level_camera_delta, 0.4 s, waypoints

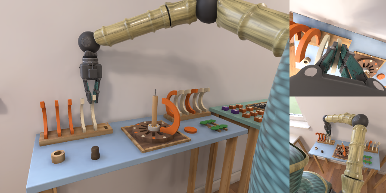R -221 196 740, 1 100 0, 89 -1 45, 11. Camera 348, 1 24 97, 100 -3 0

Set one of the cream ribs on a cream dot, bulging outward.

R525416487499474500489
